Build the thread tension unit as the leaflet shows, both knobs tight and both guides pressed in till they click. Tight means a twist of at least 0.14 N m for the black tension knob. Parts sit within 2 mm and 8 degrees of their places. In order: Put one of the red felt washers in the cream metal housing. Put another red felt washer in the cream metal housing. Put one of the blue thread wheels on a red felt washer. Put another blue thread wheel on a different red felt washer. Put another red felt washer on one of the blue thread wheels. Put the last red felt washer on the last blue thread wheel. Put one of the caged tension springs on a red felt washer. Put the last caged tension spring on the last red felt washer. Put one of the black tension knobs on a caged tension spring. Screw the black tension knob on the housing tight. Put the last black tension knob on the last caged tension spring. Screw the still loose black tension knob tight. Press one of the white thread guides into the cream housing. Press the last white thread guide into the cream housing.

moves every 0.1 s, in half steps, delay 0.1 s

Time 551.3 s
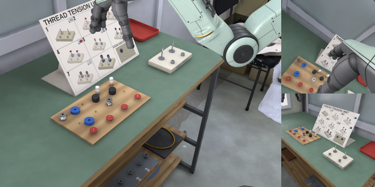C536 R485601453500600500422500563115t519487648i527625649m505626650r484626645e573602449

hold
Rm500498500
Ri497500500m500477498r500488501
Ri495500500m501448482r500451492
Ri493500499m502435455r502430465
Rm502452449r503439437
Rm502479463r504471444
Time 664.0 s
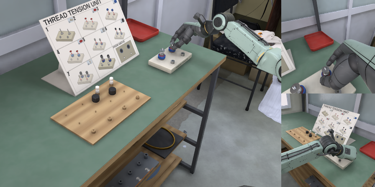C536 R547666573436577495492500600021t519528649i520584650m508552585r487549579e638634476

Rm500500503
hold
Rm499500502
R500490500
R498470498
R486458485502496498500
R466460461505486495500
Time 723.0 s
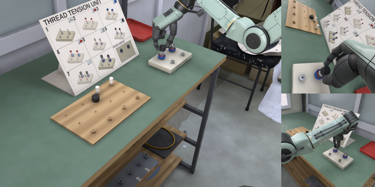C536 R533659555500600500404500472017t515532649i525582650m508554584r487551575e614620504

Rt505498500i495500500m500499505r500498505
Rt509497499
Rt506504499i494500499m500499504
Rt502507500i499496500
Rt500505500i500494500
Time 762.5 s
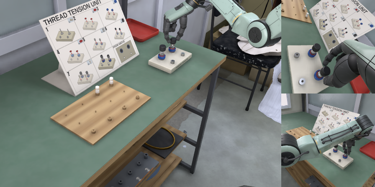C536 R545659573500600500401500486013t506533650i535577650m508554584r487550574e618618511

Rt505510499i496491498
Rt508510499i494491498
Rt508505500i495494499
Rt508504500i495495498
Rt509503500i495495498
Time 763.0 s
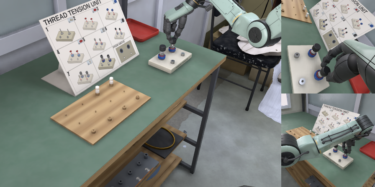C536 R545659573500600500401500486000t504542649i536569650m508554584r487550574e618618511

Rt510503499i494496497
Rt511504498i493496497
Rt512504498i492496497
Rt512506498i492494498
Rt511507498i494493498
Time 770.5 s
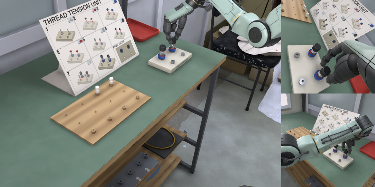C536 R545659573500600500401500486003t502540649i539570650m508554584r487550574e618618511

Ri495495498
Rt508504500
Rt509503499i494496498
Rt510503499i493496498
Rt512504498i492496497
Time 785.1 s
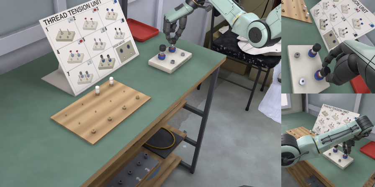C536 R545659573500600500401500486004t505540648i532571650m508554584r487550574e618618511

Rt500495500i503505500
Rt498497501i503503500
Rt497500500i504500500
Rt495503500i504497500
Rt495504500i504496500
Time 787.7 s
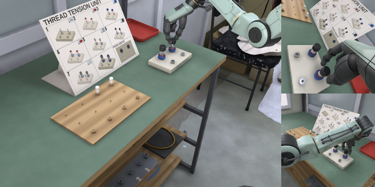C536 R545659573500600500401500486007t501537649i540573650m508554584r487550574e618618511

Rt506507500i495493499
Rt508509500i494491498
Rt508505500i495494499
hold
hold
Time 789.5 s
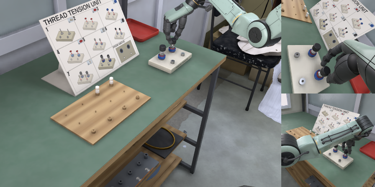C536 R545659573500600500401500486007t502538649i538573650m508554584r487550574e618618511

Rt515494500i486505500
Rt499501500i500501500m500500501
Rt503500500i496502500m500499505r500499504
Ri496502500r500499506
Rt506506500i494500500r500499505
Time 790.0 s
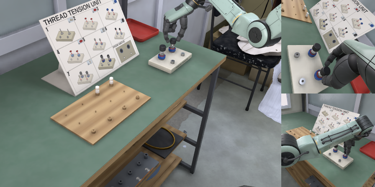C536 R545659573500600500401500486017t514531649i526581650m508553586r487549575e618618511

Rt502507500i498496500
Ri500495500
Rt500500499i500495500
Rt501500499i501495500
Rt501507498i500496499
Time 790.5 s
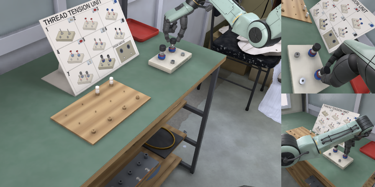C536 R545659573500600500401500486013t519534650i521578650m508553589r487548580e619618511

Rt502517497i502490497m500500497r500500497
Rt502524494i502484495m500500496r500500496
R500500500500504502500t503525493i503482494
R498500498500522502500i503481494m500500496r500500496
R498500498500540500500t503523493m500500496
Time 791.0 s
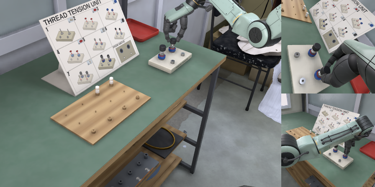C536 R546659573500600500401500488010t519536649i521576650m508553586r487548576e619618510

R498500498500546500500r500500497
R498500498502548500500t506523493m500500496r500501497
R498500498502550500500
R498500498500550500500t510523494m500500496r500501497
R498500498500548500500
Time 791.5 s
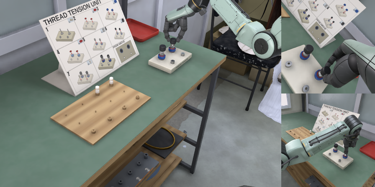C536 R546659573500600500404500529009t513536648i522575650m508553580r487549572e622624500

R498500498500550500500t513522494m500500497r500501497
R498500498500550500500
R498500498500550498500t515523493i501483494m500501498r500501498
R498500498502550498500
R498500498502546500500t516523493r500501499
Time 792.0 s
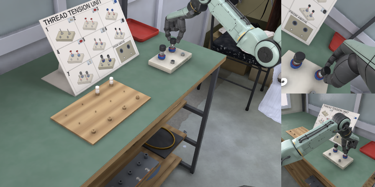C536 R546659573500600499427500569009t512537648i522575650m508553576r487551568e623627493

R498500498500530500500
Rt517522493
hold
R493498495
R498500498t517522494i502484495
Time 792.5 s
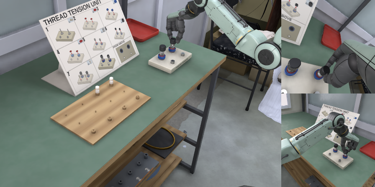C536 R546659574500600500444500583008t512538648i521575650m508554576r487551567e622628490

hold
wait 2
Rt514518495i502486496
R491500494t506507498i501494498
R489498492t500499500i500501500
R489498492
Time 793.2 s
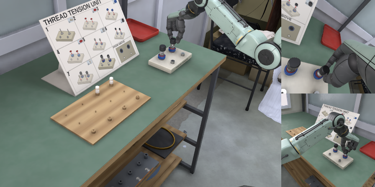C536 R547659574500600500444500583008t513537648i521576650m508554576r487551567e622628490

hold
R494500497t502500500i500500499
R498500500t503499500i500501500
Rt504494500i499506500m500500502r500499502
Rt507492500i499509500m500499507r500499506
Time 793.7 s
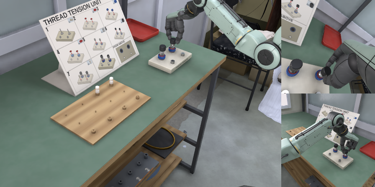C536 R545659573500600500444500583014t513534648i520579650m508554576r487551567e622628490

Rt507492500i499507500r500499506
Rt504497500i500502500m500500507r500499507
Rt501500500i500498500m500500507r500499506
Rt499502500m500500503r500499505
Ri500499500m499500503r500499504
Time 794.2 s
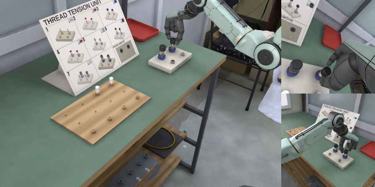C536 R545659573500600500444500583023t520527649i520585650m508553586r487549577e622628490

Rm499500502
hold
Rm500500502
hold
R498498498
R498484498m500500501
R498468498
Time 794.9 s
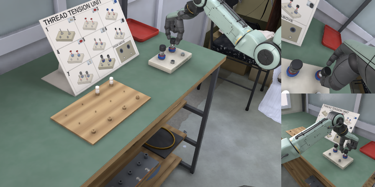C536 R545659573500600500445500583022t519528649i520585650m508553589r487548580e622628490

R483462481500502502500
R463468457499506506500
R448484438496510509500
R440500428494512513500
R436510426493514515500
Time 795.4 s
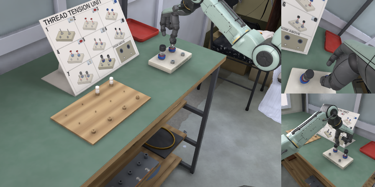C536 R536651562494600498449498586022t519528649i520585650m508552589r487548580e619628488

R437514424493516517500
R439514424495518517500
R437514424494518519500
R437516424493518519500
R439516424493518519500
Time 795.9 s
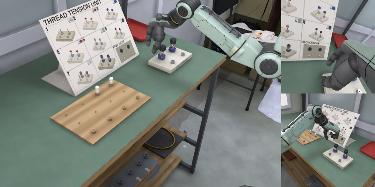C536 R518655541477597495465496594022t519528649i520585650m508552589r487548580e618629479

R436514426493518519500
R437516424493516519500
R437514424494516519500
R439516424495516517500
R440516428493512515500
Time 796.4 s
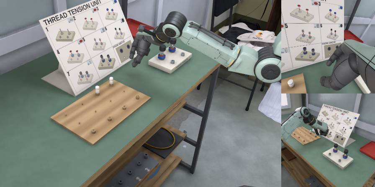C536 R500659519459591495482498598022t519528649i520585650m508552589r487548580e614629472

R445516433494510511500
R457520447497508508500
R468522464499504506500
R483516481
hold
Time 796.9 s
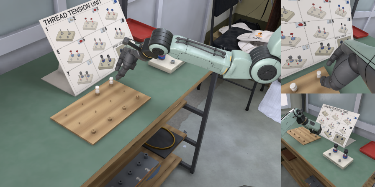C536 R487664505452588495489499599022t519528649i520585650m508552589r487548580e607626467

hold
R502500500
hold
R494506499t500502500i500498500
R478520498t500505500i500496500
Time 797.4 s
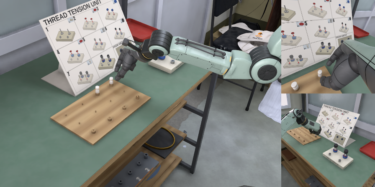C536 R487665505452587495489500599022t519528649i520585650m508552589r487548580e607626467

R470532497
R476536496t500504500i500496500
R488530498
R498514500t500499500i500500501
Rt501500500i500499500
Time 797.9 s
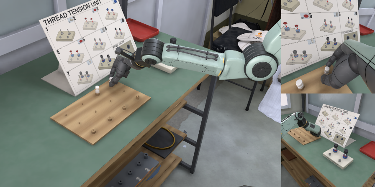C536 R481673504452587495489500599014t519533649i520580650m508552589r487548580e602624467

Rt501508498i501491498m500500498r500500498
Rt501500500i500497499m500500501r499500500
Rt500505499i501493499m500500499r500500499
Rt499497501i499503501m500500501r500500501
R500500502t499501501i500499501
R501500504t500502501i500498501
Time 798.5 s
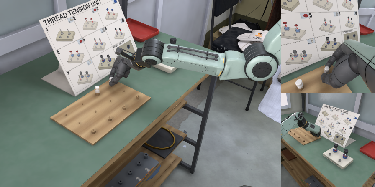C536 R482673504452587495489500599008t520537648i521575649m508552589r486548579e602624467

Rt500504500
Rt500505500i501494500
Rt500505500i501494500
Rt500504500i501494500
Rt500502499i500497499
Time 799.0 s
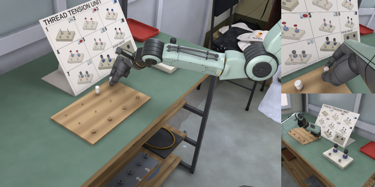C536 R482673504452587495489500599002t520540649i522571651m508552589r487548580e602624467

Rt500508497i501491496m500500498r500500498
Rt501515495i502485494m500500496r500500496
Rt502518494i503483494
R500488500m500500496r500500496
R502474500m500500496r500500497
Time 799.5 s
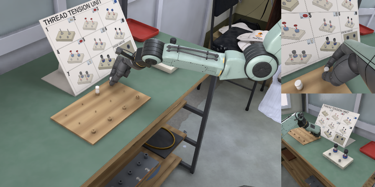C536 R482673504452587495489500599000t519541648i522568650m508552586r487549576e602624467

R516462511498504500500m500500496r500500497
R537460523500506500500m500500496r500501497
R558468537500510500500
R575480548500514500500m500500496r500501497
R584490554500516500500
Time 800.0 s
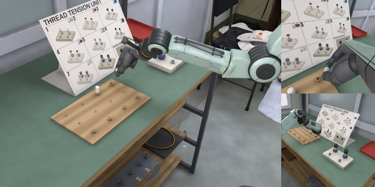C536 R489664509451587497494500600000t519542648i522568650m508553580r487549572e607627468

R586496554500518500500m500500497r500501497
R586498554500520500500m500501498
R587498556500522500500
R587500556500522498500m500501499r500501499
R585500556500520498500
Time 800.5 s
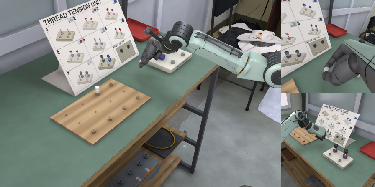C536 R513662524451587505511501599000t519542648i522568650m508554577r486551568e623632469

R587498556502520500500
R588498554502520500500
R581502549500516498500
R569504545500512498500
R552508536500508498500
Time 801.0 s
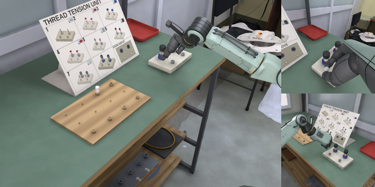C536 R536662540453587513528501596000t519542648i522568650m508554576r486551568e635634468

R536512525500506498500
R520510512
R508504503502502500500t504517495
hold
hold
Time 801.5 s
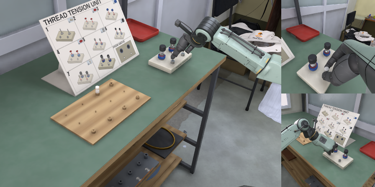C536 R545664546454587516533500595000t519542648i522568650m508554576r486551568e639635467

R500502500
R500504502
R499506504
R500506502
R500508500
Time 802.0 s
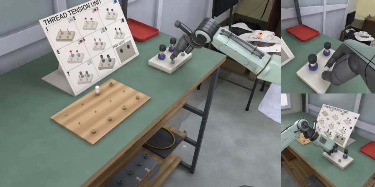C536 R545665546454587516533500594000t520542648i522569650m508554576r486551568e639635467

R500510500
R502510500
R502514500
R500518500
R500522500
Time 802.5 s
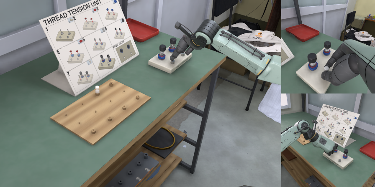C536 R545666546453587516533500594000t521542648i522569650m508554576r486551568e640635467

R500524500
R498502502500500500500t500517494
R500500500498500498500
hold
R500504500
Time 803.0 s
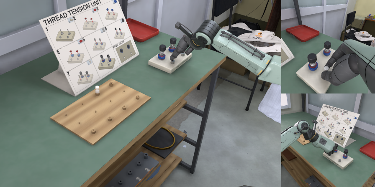C536 R545666546453587517533500594000t521542648i522569650m508554576r486551568e640635467

hold
hold
R500502500
R500498500
R500496500
